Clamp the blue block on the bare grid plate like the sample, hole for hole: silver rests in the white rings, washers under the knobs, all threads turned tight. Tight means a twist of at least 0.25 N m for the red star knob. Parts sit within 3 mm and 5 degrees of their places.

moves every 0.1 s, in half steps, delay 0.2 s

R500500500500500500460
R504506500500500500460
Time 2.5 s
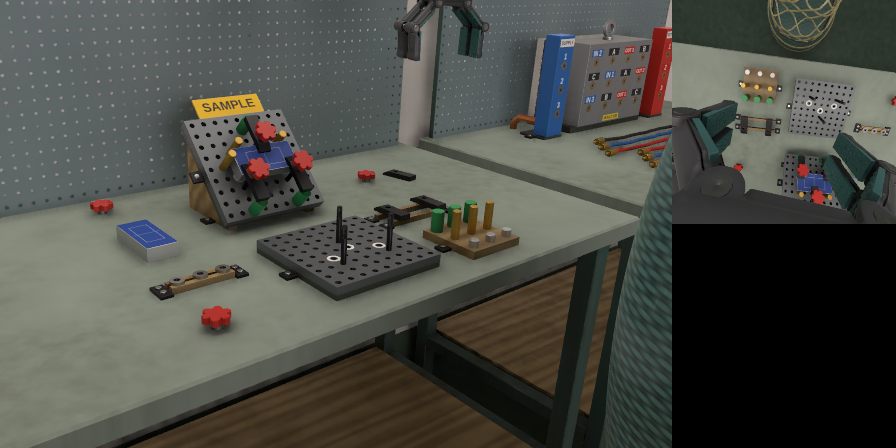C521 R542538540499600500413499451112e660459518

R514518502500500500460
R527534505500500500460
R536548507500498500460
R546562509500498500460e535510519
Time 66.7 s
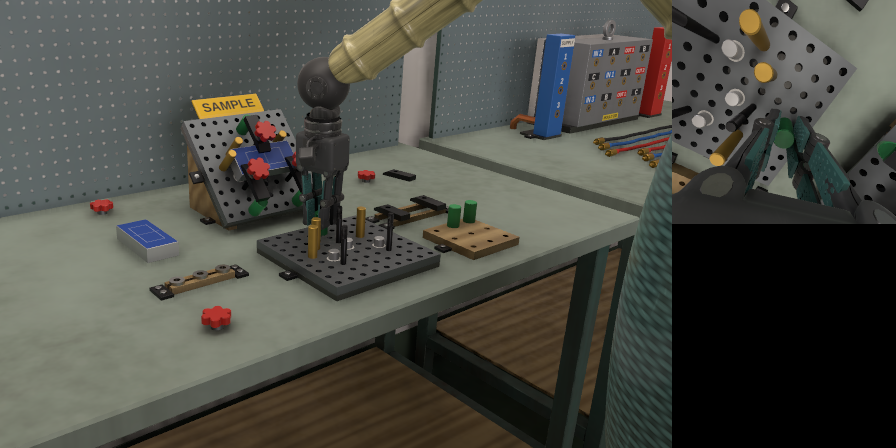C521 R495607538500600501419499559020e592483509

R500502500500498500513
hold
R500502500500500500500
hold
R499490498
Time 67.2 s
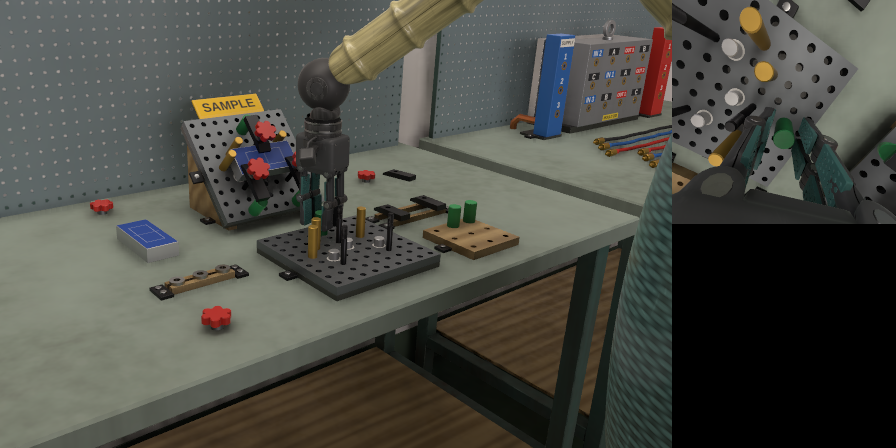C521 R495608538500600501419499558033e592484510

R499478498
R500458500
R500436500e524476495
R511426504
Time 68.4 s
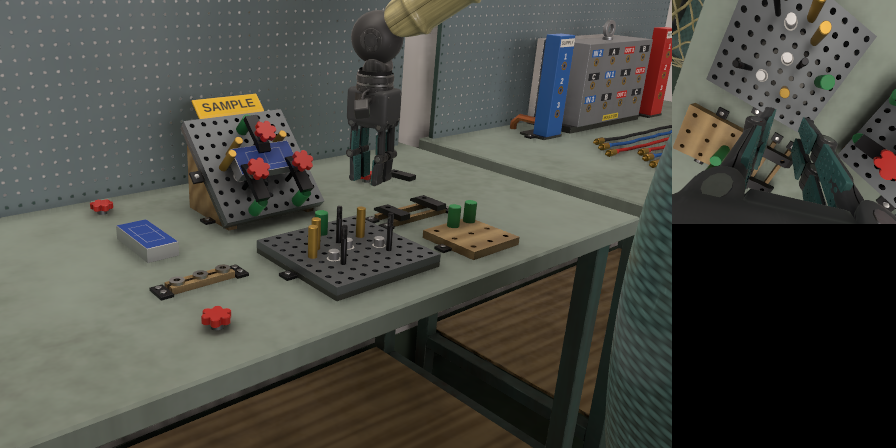C521 R517589547499600501419499559033e614469511

R594510536e564484519
R594510536e563486517
R591512535e562490515
R589516534e559494517
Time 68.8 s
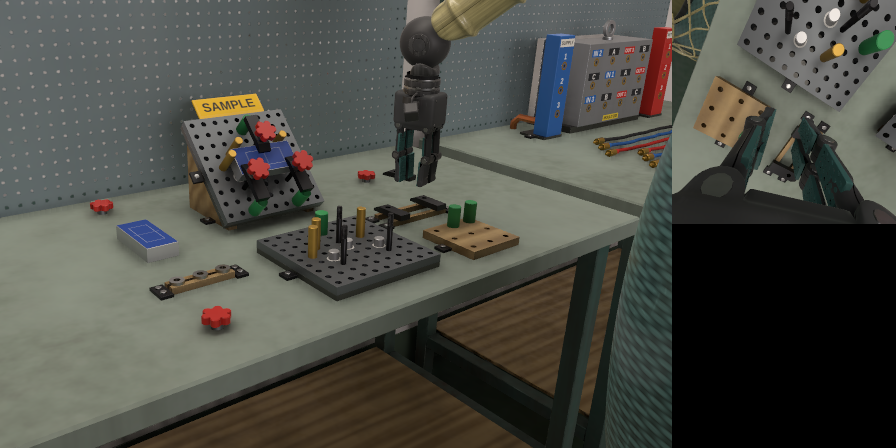C521 R540591556499600501419499559033e629465516

R586520533e554496517
R573524528e543498515
R556526520e526502514
R535526514e514504511
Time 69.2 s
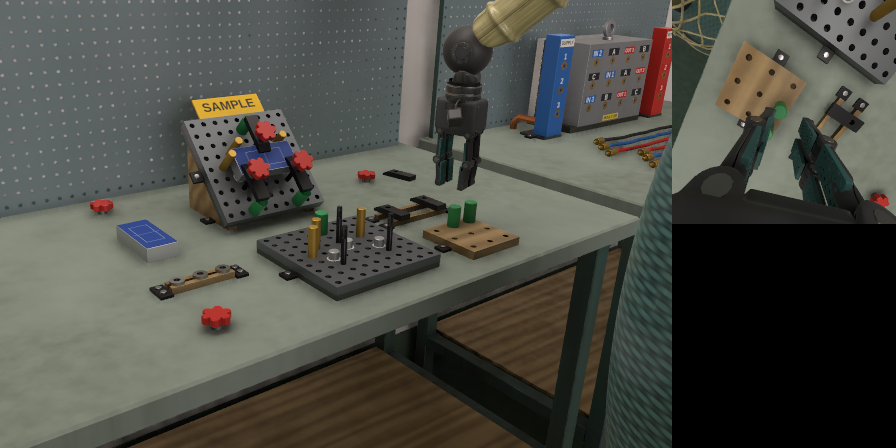C521 R559595563499600501419499559033e643463519

R518520505
R508514503
R501508502
R500506500
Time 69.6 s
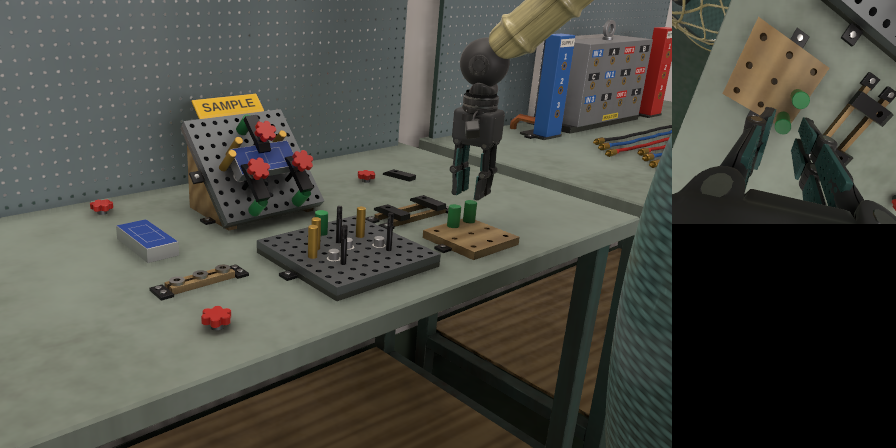C521 R566600566500600501419499559033e647464522

hold
hold
hold
hold
hold
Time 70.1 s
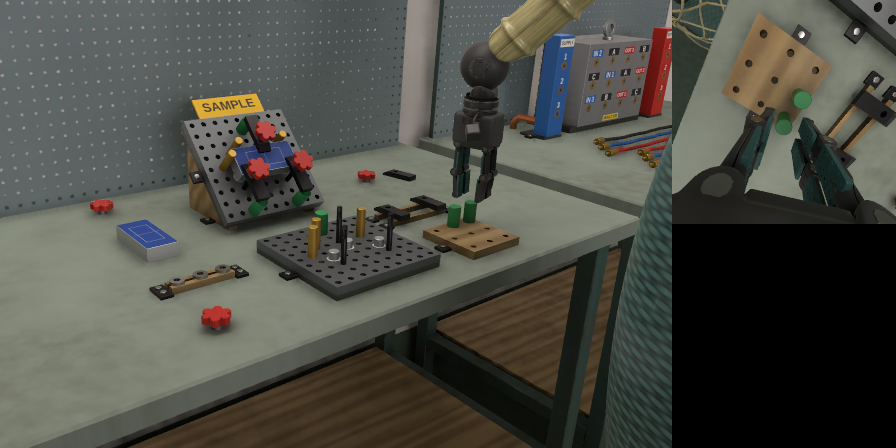C521 R567601566500600501419499559033e647464522

R500510500
R500522500
R500528500
R500528500
R502522499
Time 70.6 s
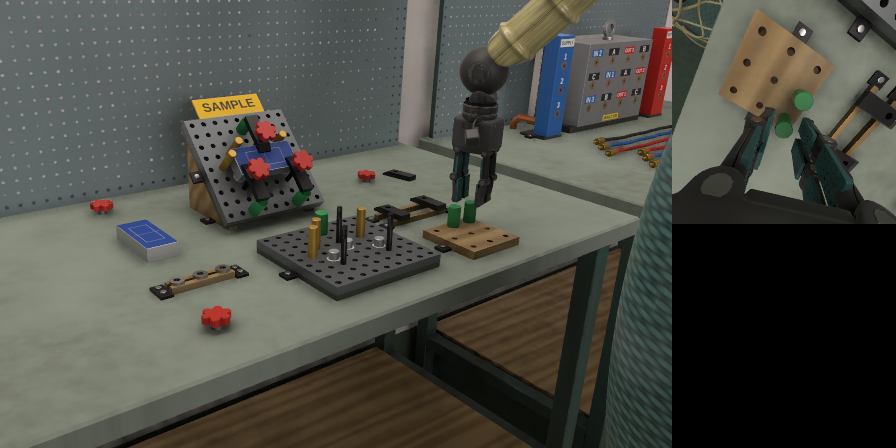C521 R567604566500600501419499559033e645465523

R502514499
R500508500
R500506500
hold
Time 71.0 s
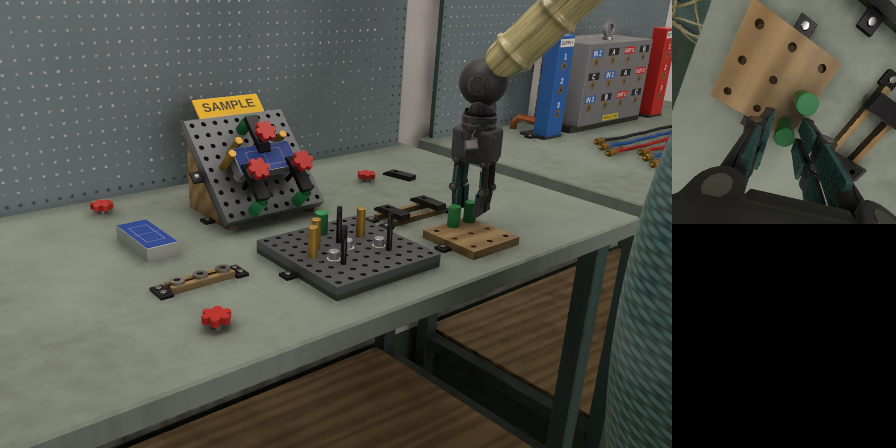C521 R567609566500600501419499559033e643467525

hold
R499498498500500500467
hold
R500500500
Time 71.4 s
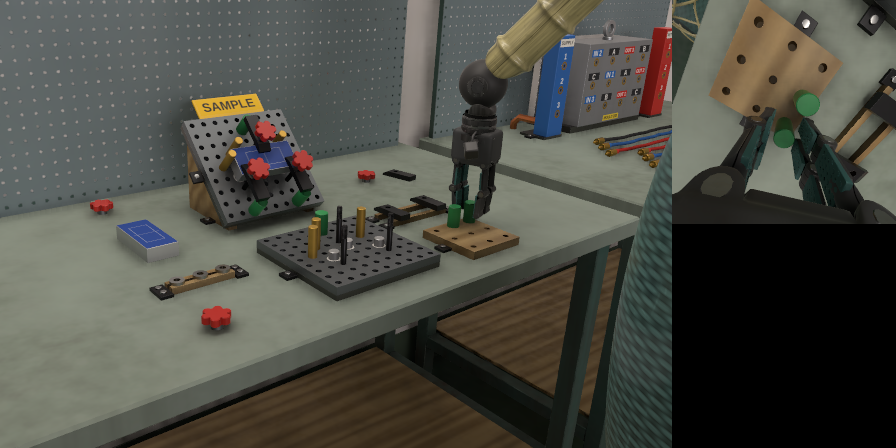C521 R567609566500600501419499559033e642467525

hold
hold
hold
R500484500e513496499
R500466500e521490492
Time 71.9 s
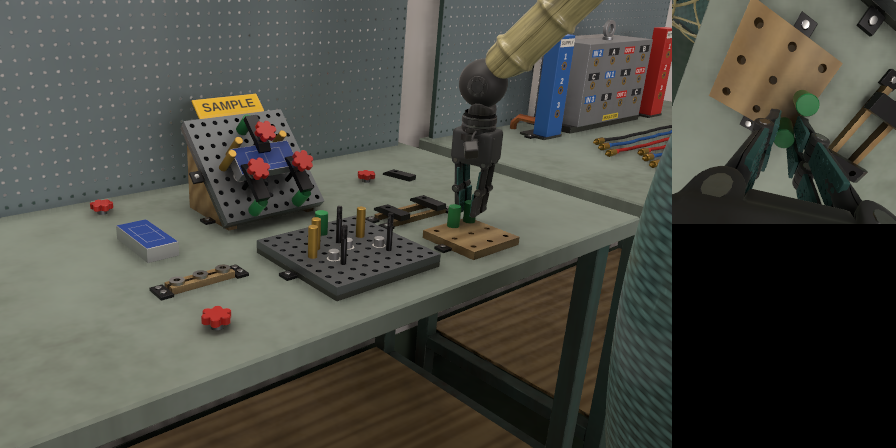C521 R567609566500600501419499559020e642467525

R499440498500498500500e530480484
R497422493500494500500e537476476
R483418473500486500500e530474470
R468426451500476500500e519478469
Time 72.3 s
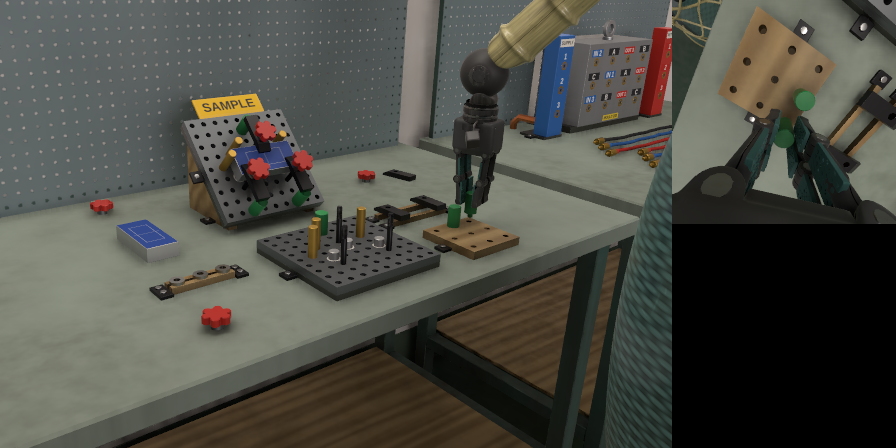C521 R567604566500600501419499559020e646465523

R454448429500472500500e500482471
R446470417500472500500e485488476
R444486414500472500500e475492479
R442494410500470500500e469496481
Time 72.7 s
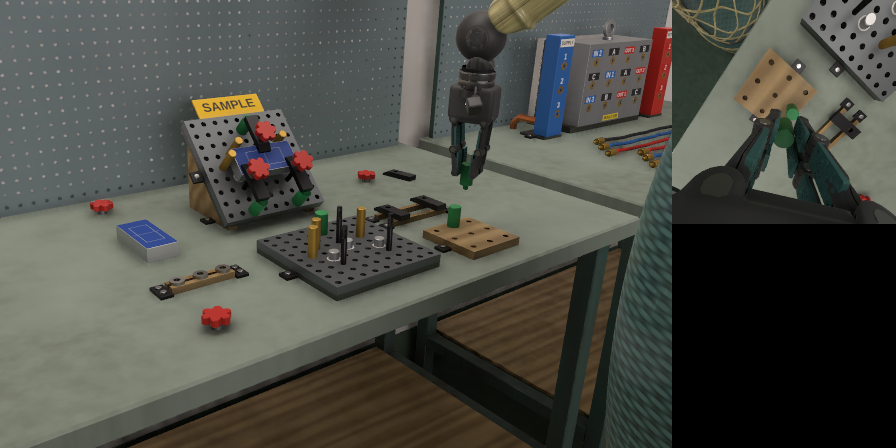C521 R562588558499600502412499547020e651459516

R442498410498470501500e466498485
R442498410498470501500e462500485
R442500410498472501500e460502486
R443502412500472500500e457504485
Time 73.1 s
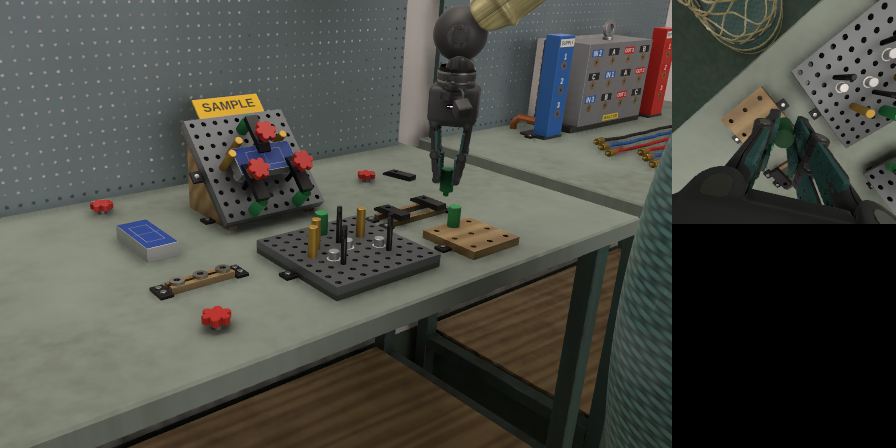C521 R550585539500600502404499527020e644458511

R448502418500474500500e460506486
R455510428498478501500
R474534459498486501500
R492558488
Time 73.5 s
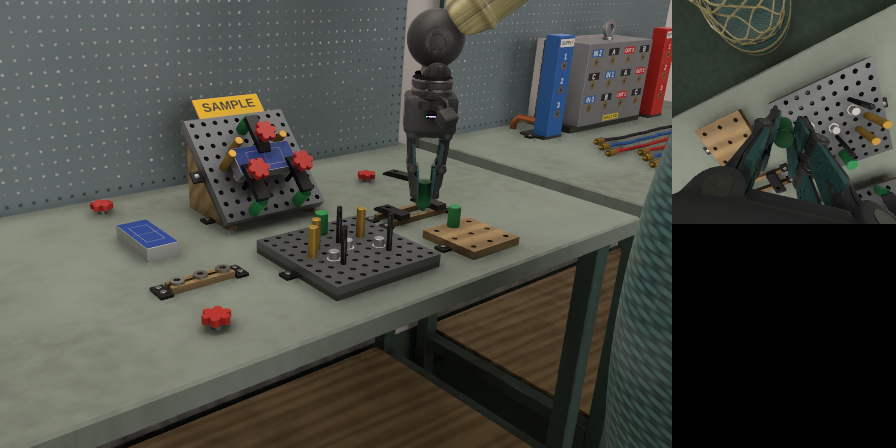C521 R536586517500600502400500503020e634458507

R500564500
R501558502e469518514
R500542500
R500528500
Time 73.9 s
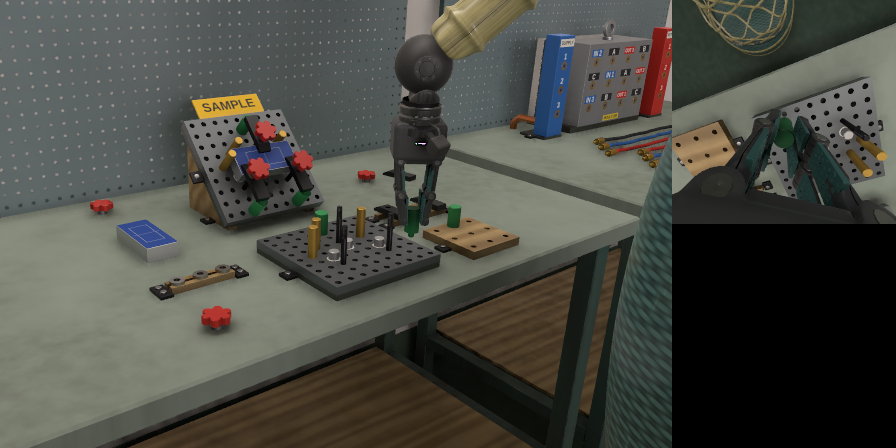C521 R533596512500600501400500497020e626461507

R502514499
R500506500
R500502500
hold
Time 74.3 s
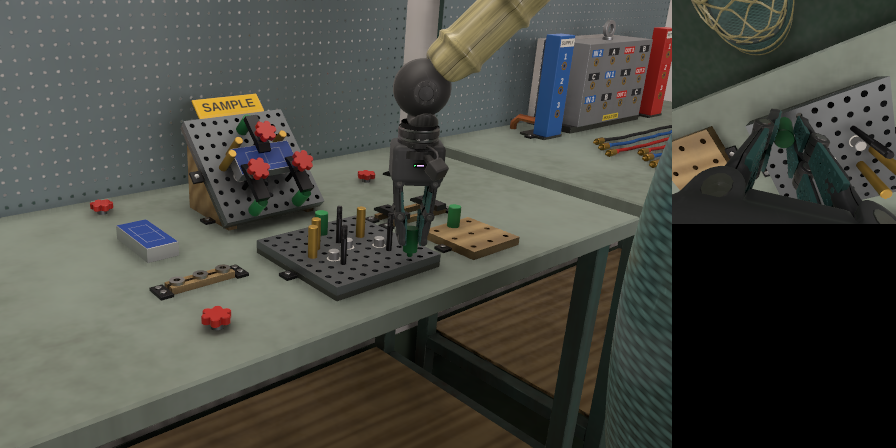C521 R533603512500600501400500497020e621464509

hold
hold
hold
R500500500
R500502500
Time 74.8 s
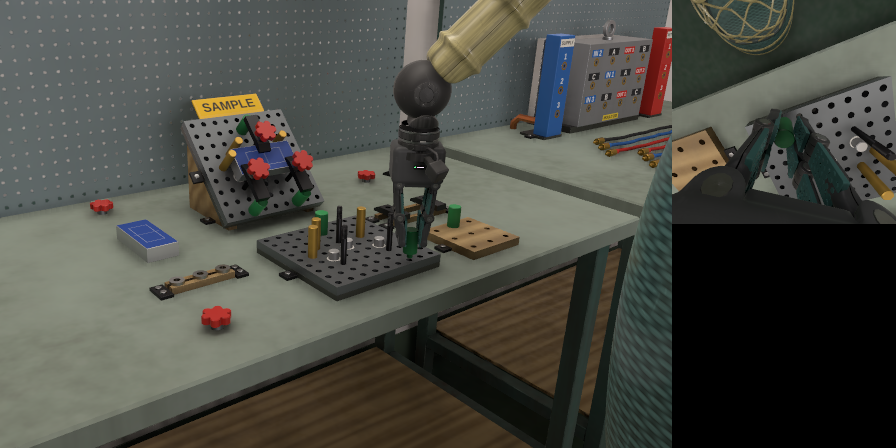C521 R533604512500600501400500497020e621464509

R500504500498500501500
hold
R500504500
R499506498
R499508498
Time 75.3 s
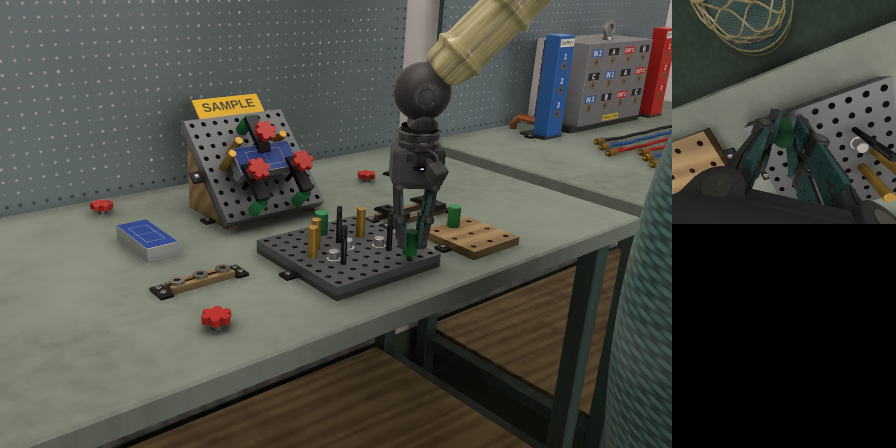C521 R533605512499600501400499497020e621464509

R500508500
R500508500
R500508500
hold
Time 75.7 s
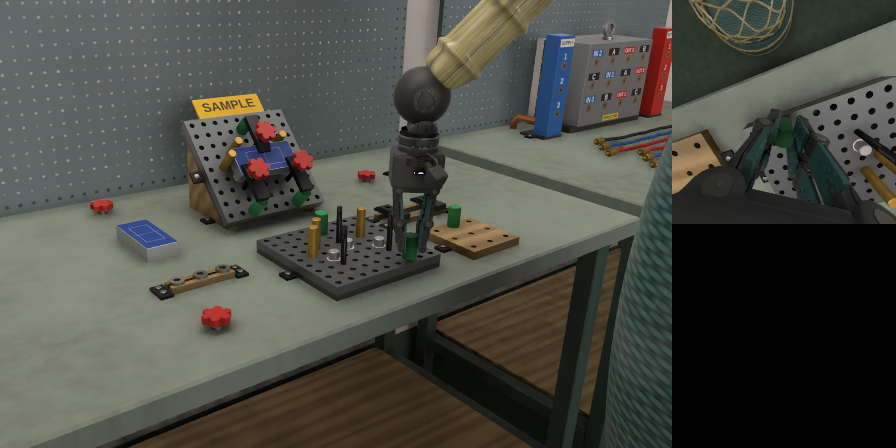C521 R533606512499600501400499497020e620465509

hold
R499502498500500500513
hold
hold
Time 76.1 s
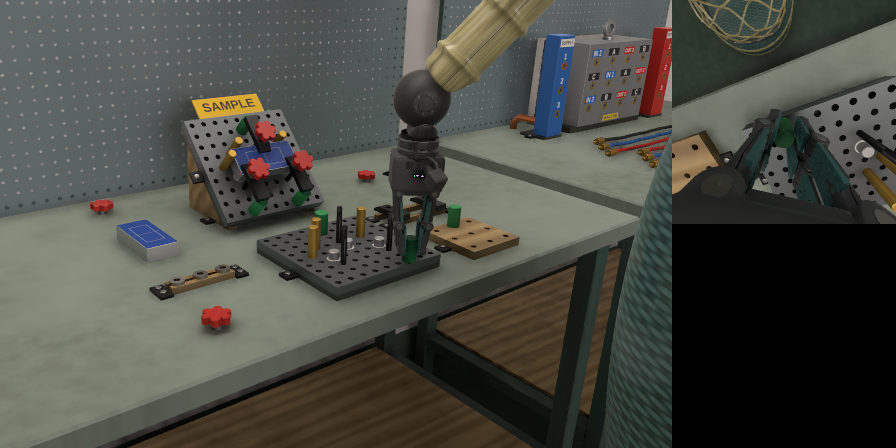C521 R533607512499600501400499497020e619465510

hold
R500498500
R500484500
R500466500
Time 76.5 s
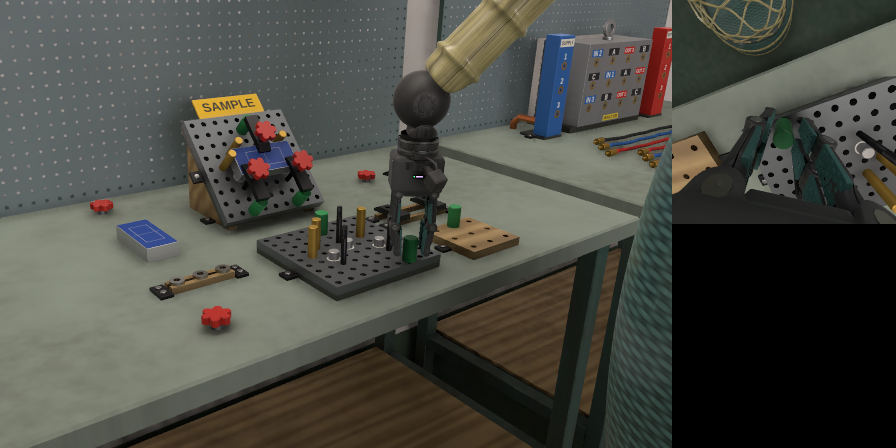C521 R533608512499600501400499497033e619465510

R500442500e535482495
R503424501e548478495
R505412506e555476494
R510414517e556478498
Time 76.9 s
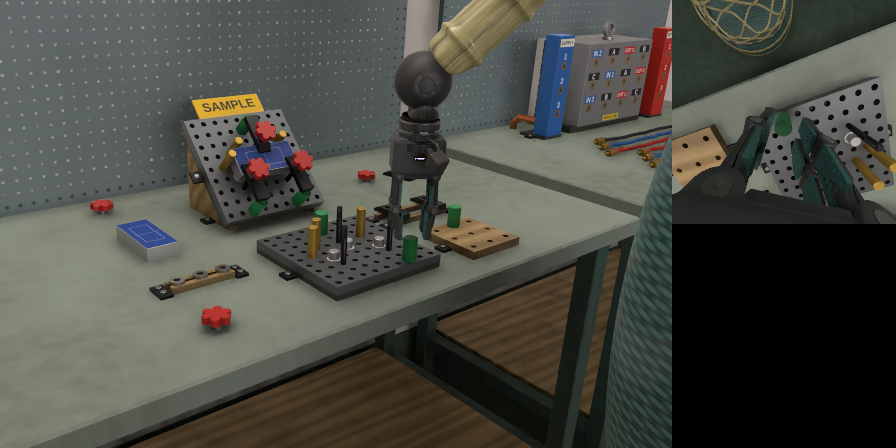C521 R533598512499600501400499497033e623463509

R525450548e552492517
R541490578e546506538
R550516593e543516549
R550522593e540518548
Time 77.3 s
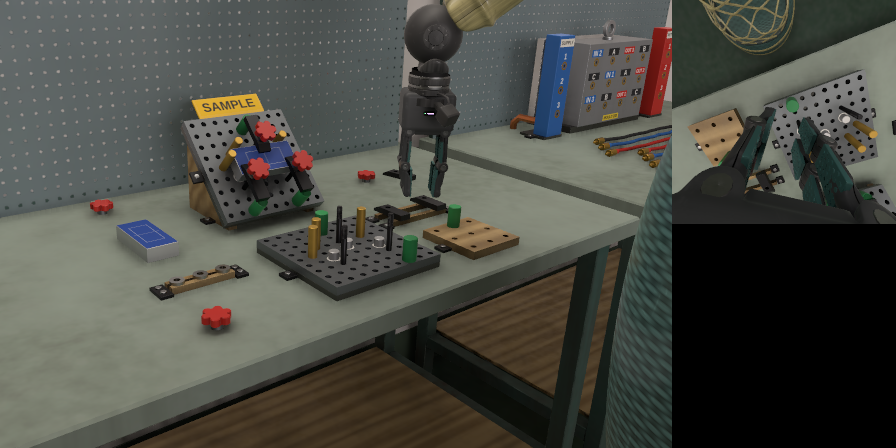C521 R535584517499600501400499497033e636459509

R549526590502500499500e536520545
R548528588e534522544
R547532586e531524543
R544536581e526524541
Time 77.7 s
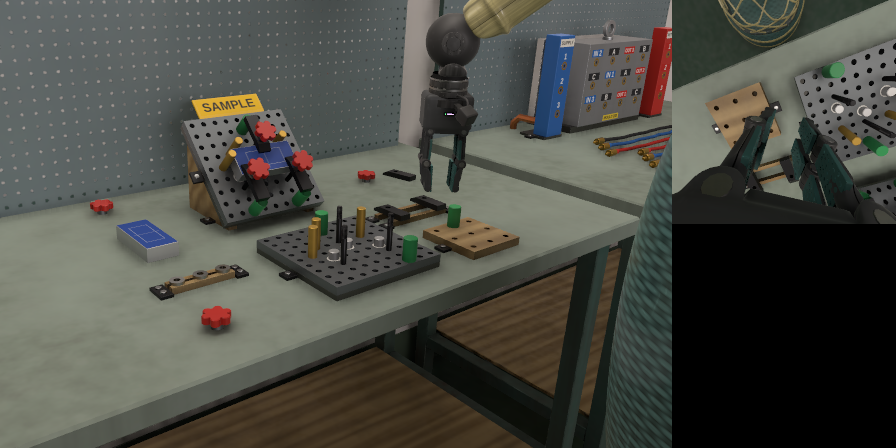C521 R548589540499600501400499497033e645463520

R535538565e515522533
R524536546e506520526
R515530526
R505520511
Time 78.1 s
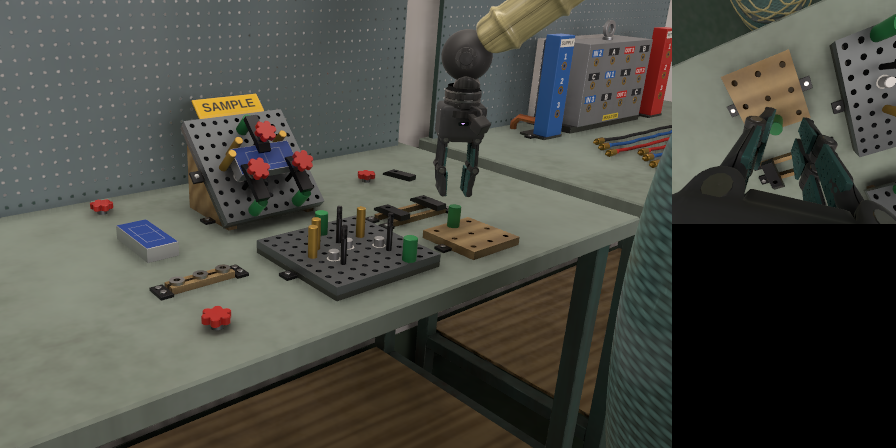C521 R556596555499600501400499497033e651468529

R502514504
R501508502
R500504500
hold
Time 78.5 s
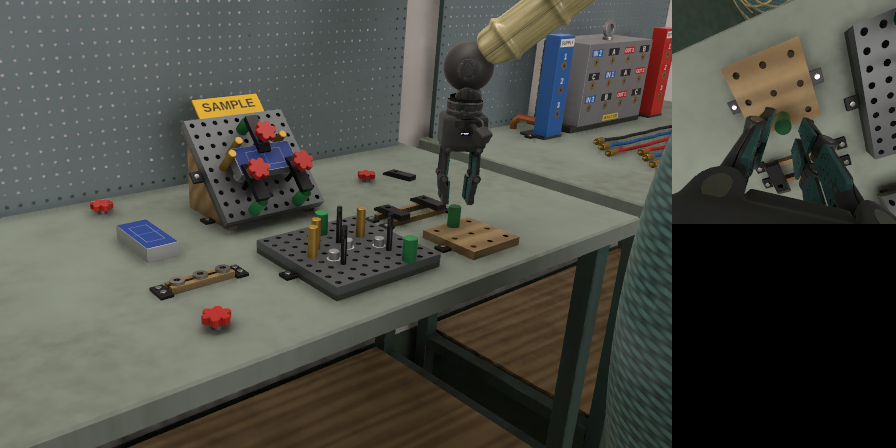C521 R558601558499600501400499497033e651470532

hold
hold
hold
R500510500
R500522500
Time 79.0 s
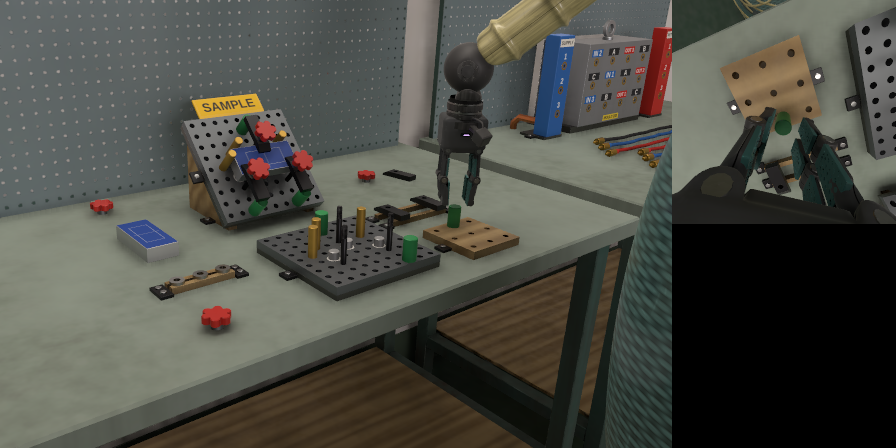C521 R558602559499600501400499497033e650470532

R500528500
R500526500
R499520498
R499514498
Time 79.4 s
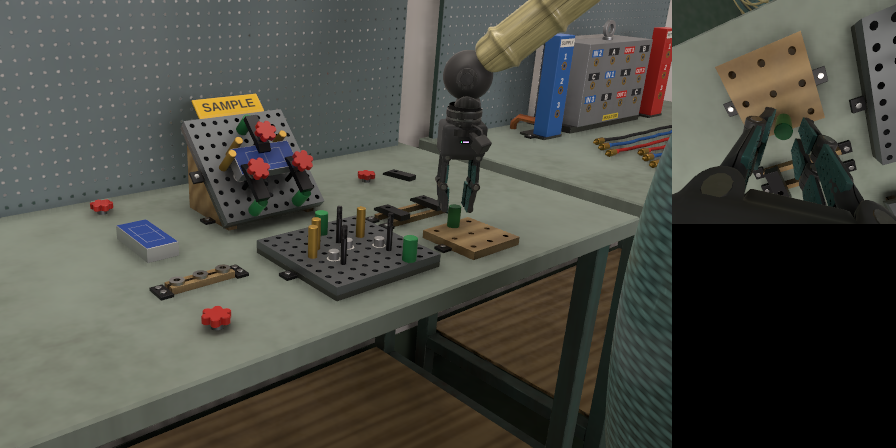C521 R558606559499600501400499497033e648472533

R500510500
R500506500
hold
hold
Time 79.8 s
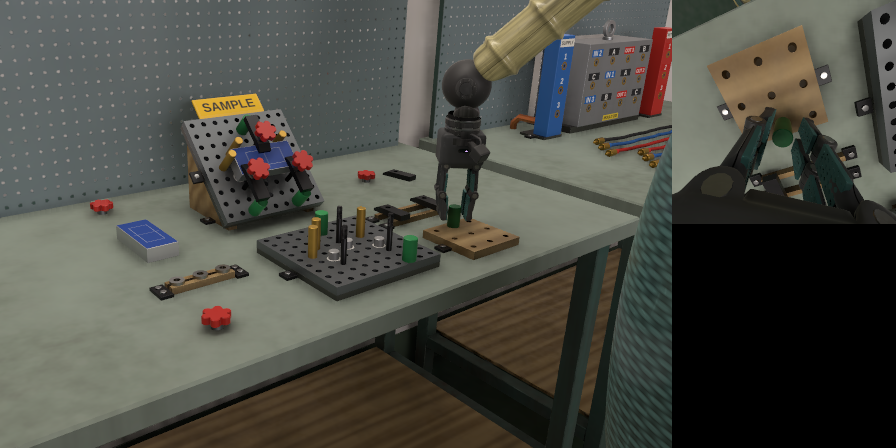C521 R558609559499600501400499497033e646473533

R500500500500500500467
hold
hold
hold
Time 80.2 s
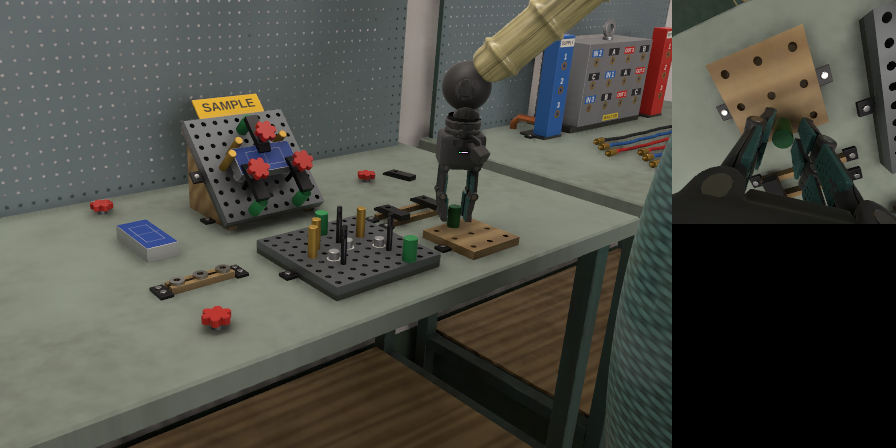C521 R558610559499600501400499497025e646473533

hold
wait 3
R500482500e512496497
R499464498e521488492
R496440491e525480484
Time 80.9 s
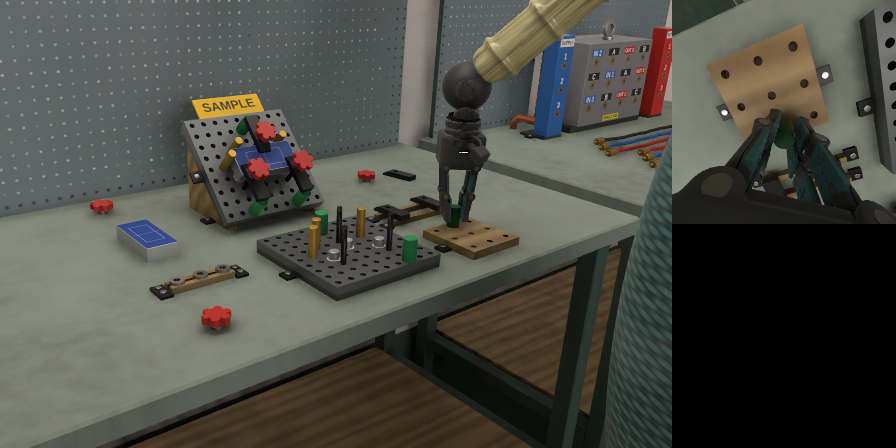C521 R558610559499600501400499497020e646473533

R487426482e522472472
R468432455e498472463
R450450431e472474460
R439466416502500499500e457478456
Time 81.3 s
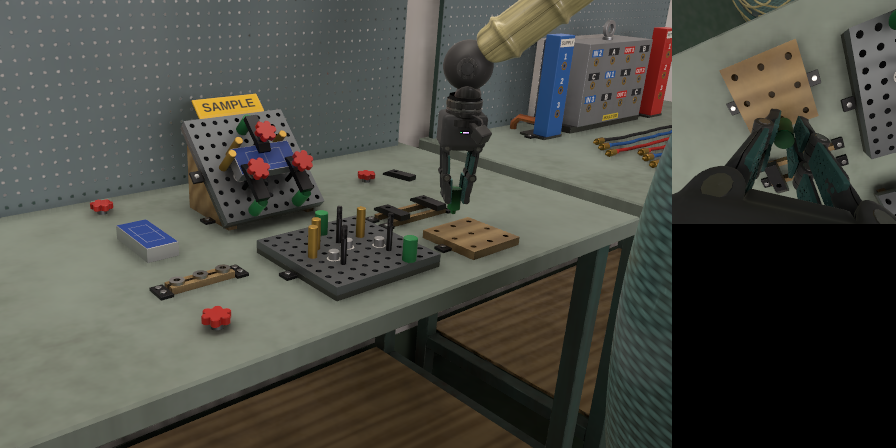C521 R557598557499600501400499497020e651469530

R437474412e452482458
R440480413e450486459
R438482414e448488460
R438484414e448492460
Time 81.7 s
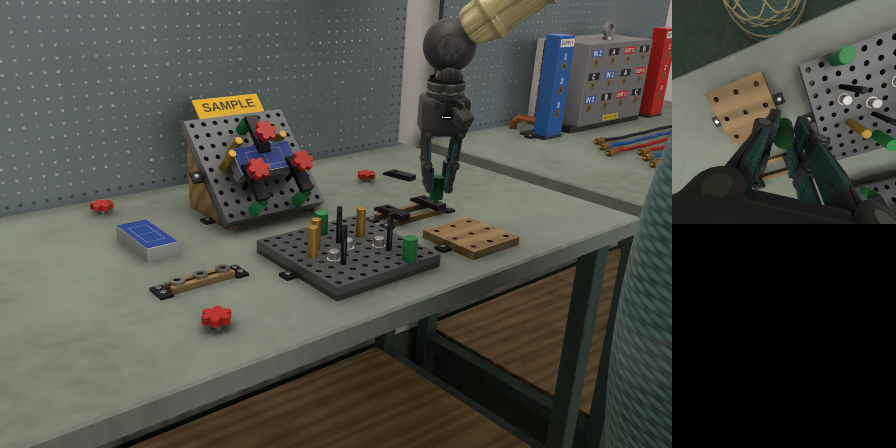C521 R544590540500600502400500497020e642464520

R437484412e449492458
R439488412e447494457
R437490412e447498457
R437494412e445502457
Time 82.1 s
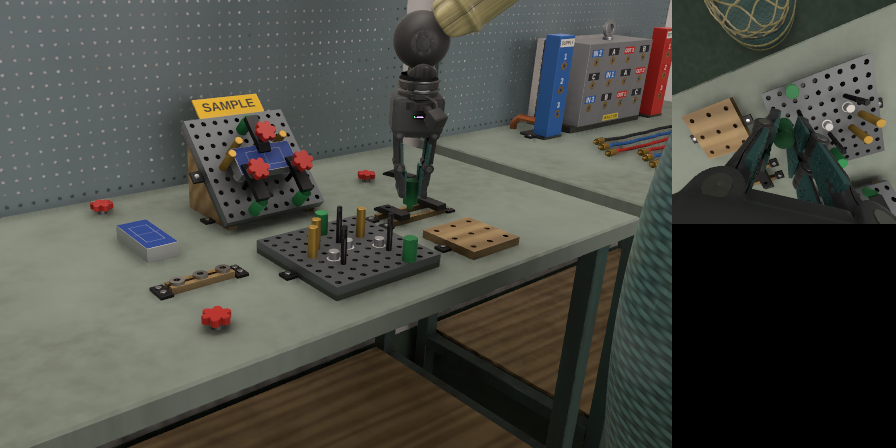C521 R531586521500600502400500497020e631461510

R439506416e441506459
R455534437e443514472
R473562462e446522488
R489570485e455524499
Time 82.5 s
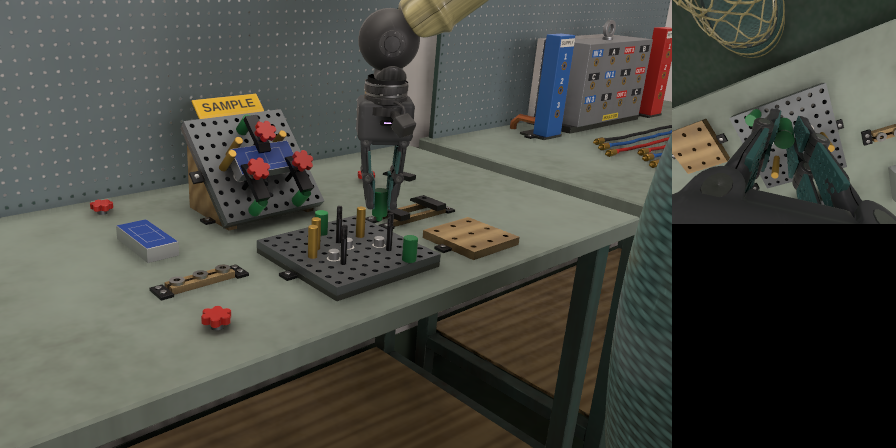C521 R517586502500600502400500497020e618461500

R496564497e467520504
R502546499e476516505
R502528499
R501514502
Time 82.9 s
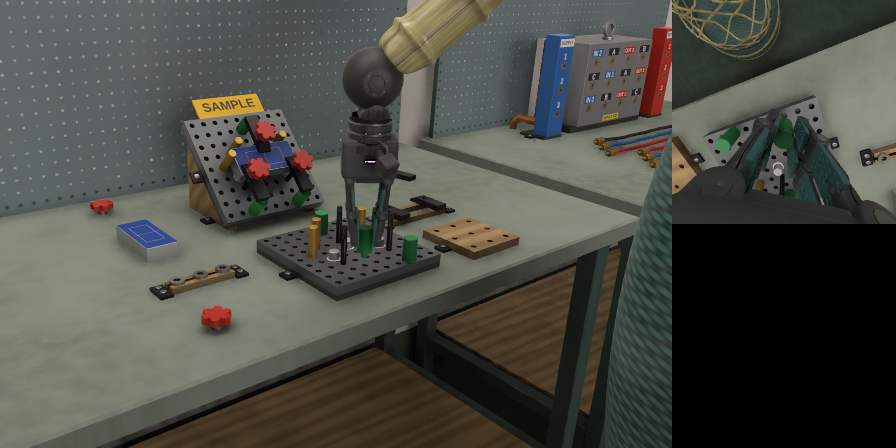C521 R513598496500600502400500497020e607466499

R501508502
hold
R500500500
hold
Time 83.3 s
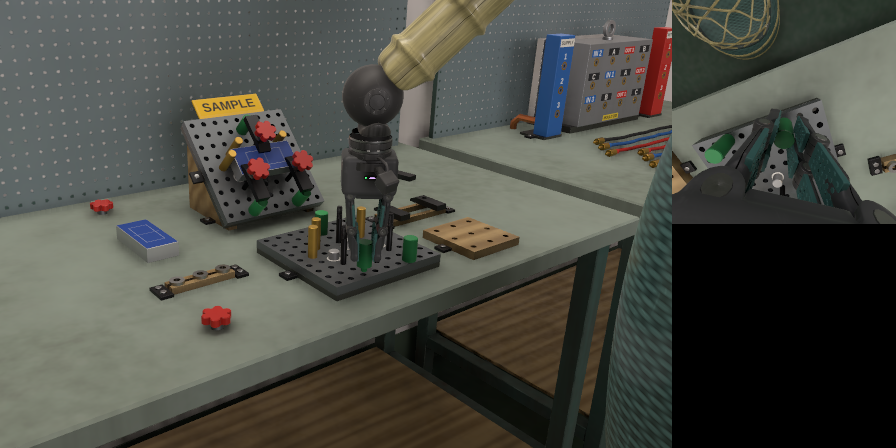C521 R513604496499600502400499497020e605467499

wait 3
R499502498
R499504498
R499504498
R500504500
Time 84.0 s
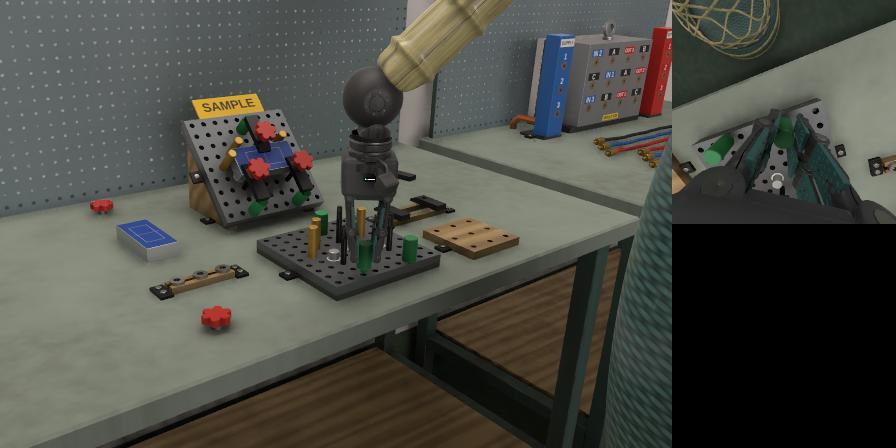C521 R513605496499600502400499497020e605468499

R500506500
R500506500
R500508500
R500508500
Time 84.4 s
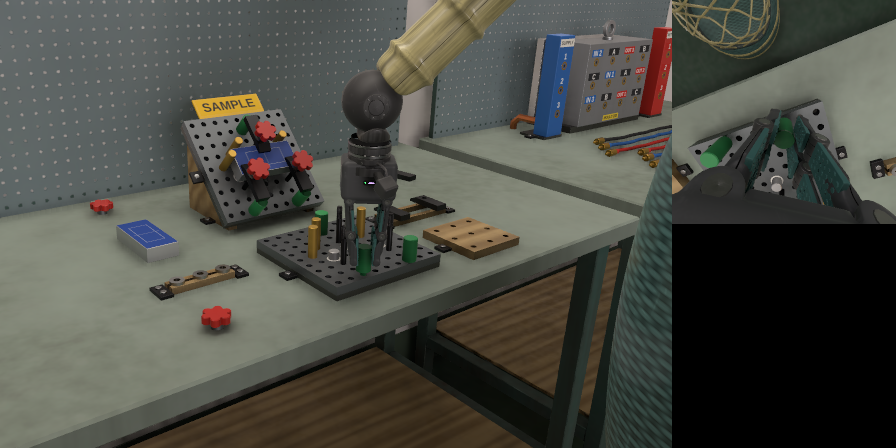C521 R513606496499600502400499497020e604468499

R500508500
R500504500
R500502500
hold
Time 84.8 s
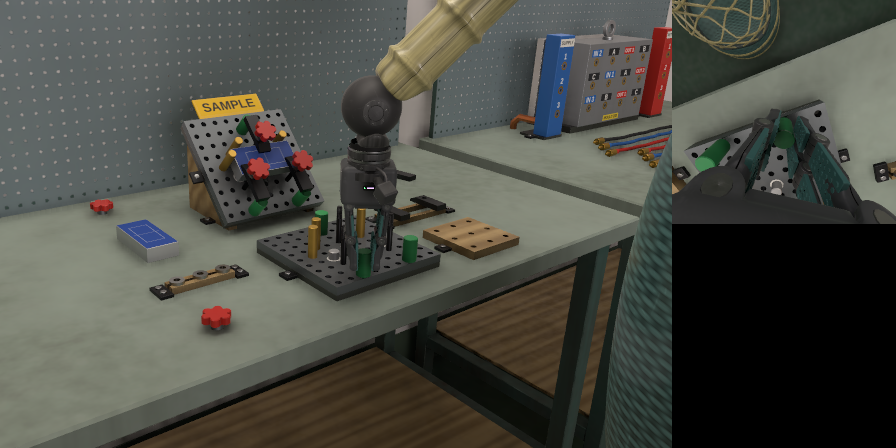C521 R513608496499600502400499497020e603469499

hold
R500500500
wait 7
R500500500500500500512
hold
hold
hold
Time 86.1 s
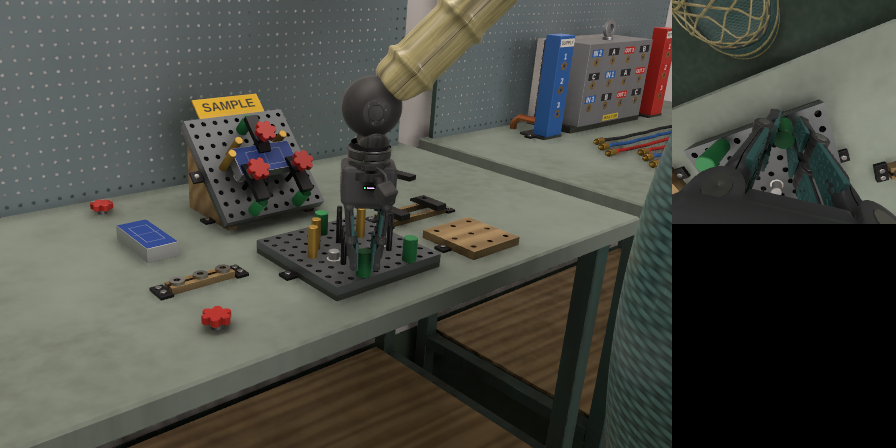C521 R513608496499600501400499497024e603469499

R500496500
R500484500
R499466498
R499442498
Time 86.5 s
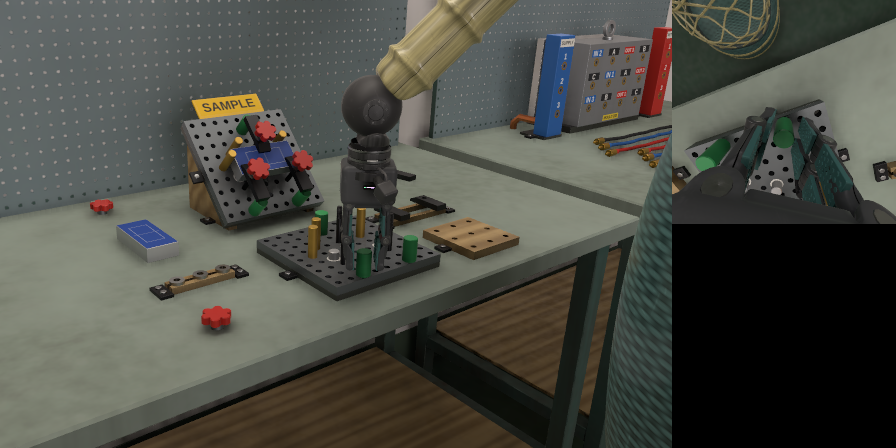C521 R513608496499600501400499497032e603469499

R498424501e540476501
R490412507
R475414516
R445436534
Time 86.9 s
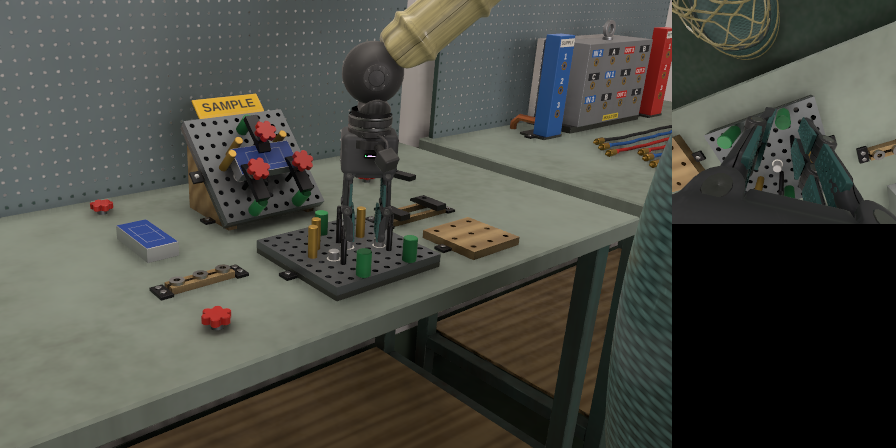C521 R513596496499600502400499497032e609465498

R423462547e464532523
R414486556e447546529
R419502553500502500537e442548523
R435514539
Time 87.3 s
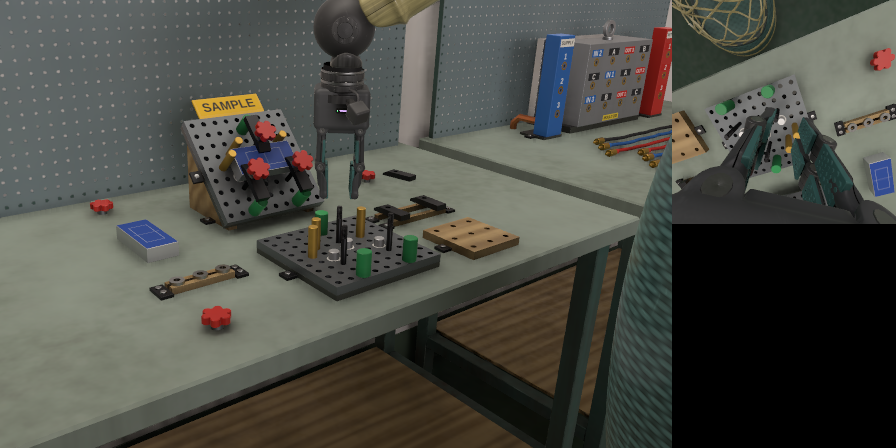C521 R500581504500600501400500497032e609466500

R452524529
R473526517
R488522508
R498516501
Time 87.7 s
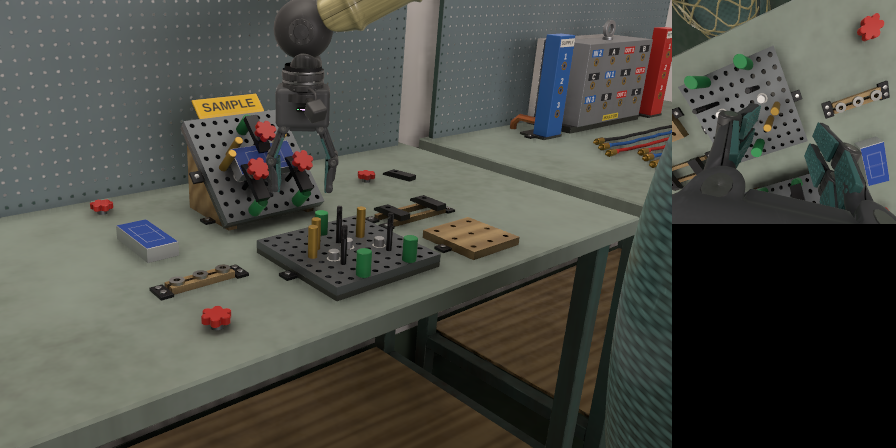C521 R487584513500600501400500498069e598475504

R499510498
R500504500
hold
hold
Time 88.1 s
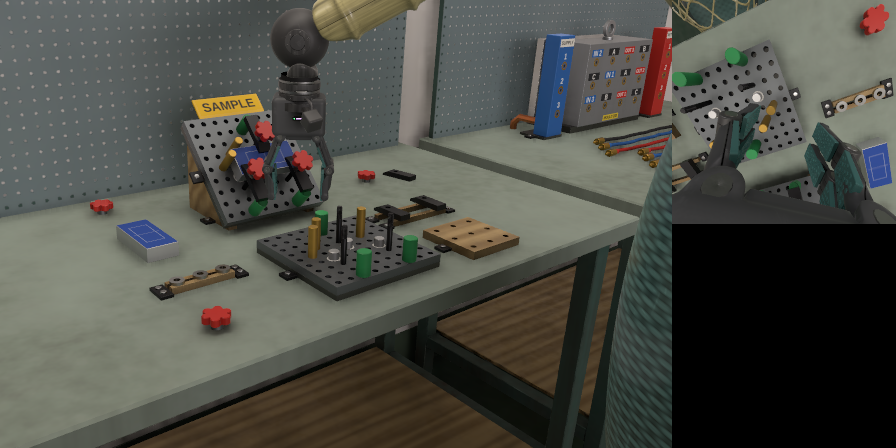C521 R486587513499600501400499498069e595477505

hold
B505500505
B518500519
R496502502 B533501535
R493506503 B544502546
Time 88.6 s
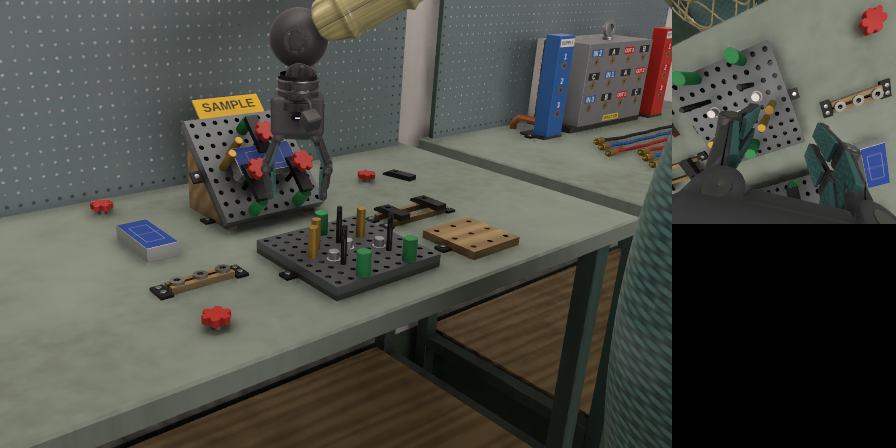C521 R486587513499600501400499497069e595477505

R495504498499498498500 B547502548
B541502542
B528501529
R504498498 B512500511
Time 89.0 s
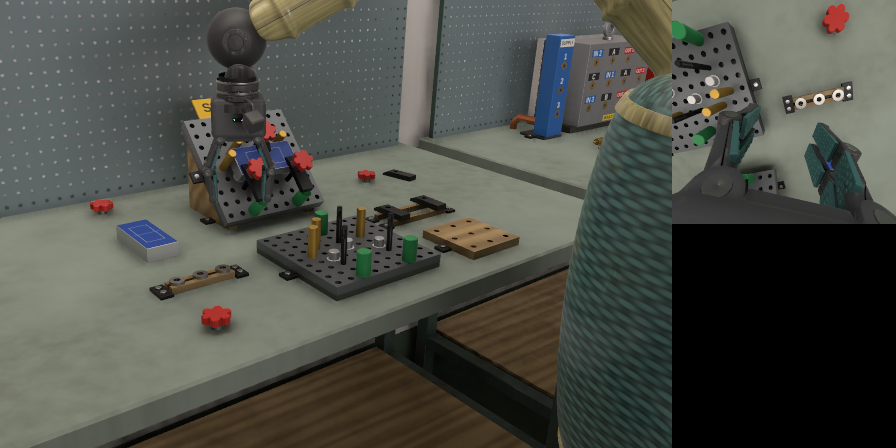C521 R461587508499600501402500482069e573477515

R507494501
hold
hold
hold
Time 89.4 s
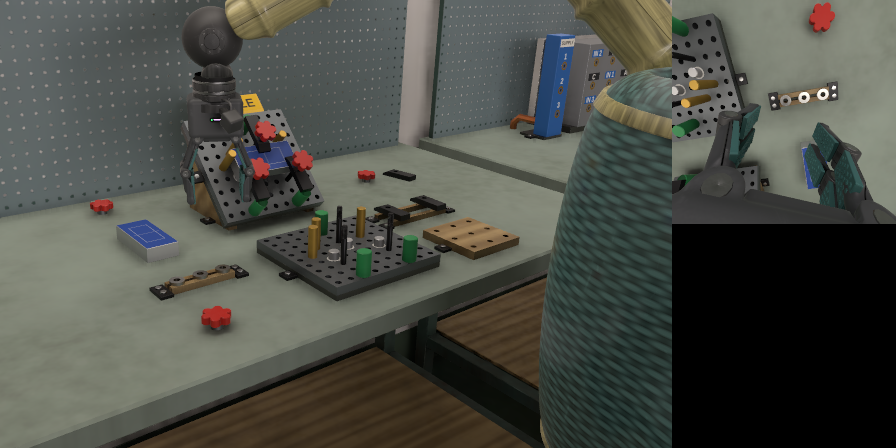C521 R455587506499600501402500479069e564477518

hold
R500500500
R490504507500496500500
R476508515500492500500
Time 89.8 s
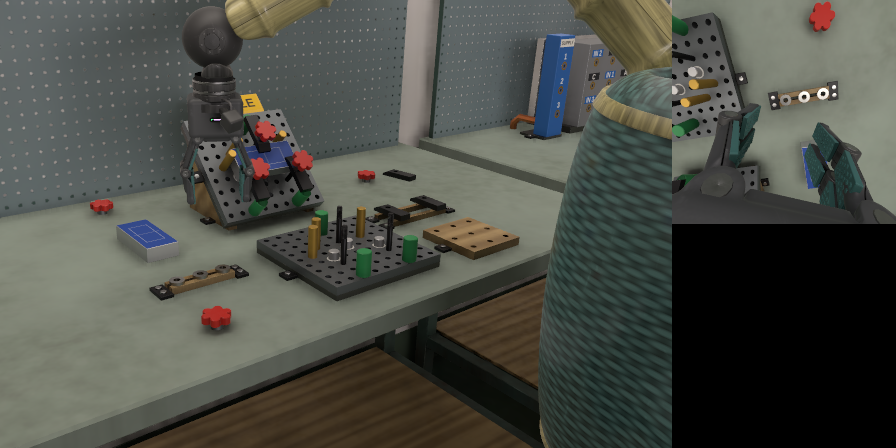C521 R455587506499600501402500479069e564477518

R459514526500486500500
R447520534500482500500
R434524542500478500500e454564528
R425526546500476500500e449576528
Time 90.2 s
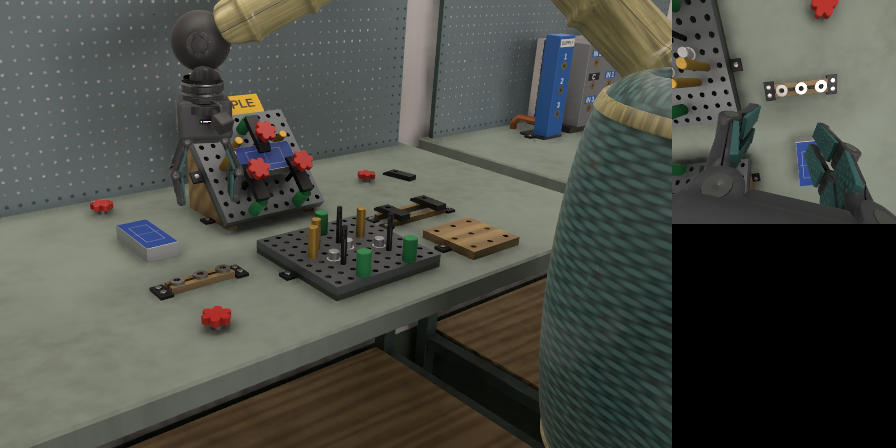C521 R449589511499600501404500471069e560482520

R424530549501474502500e446580521
R425532548501474502500e448584516
R430534544501474502500
R437538540501476502500
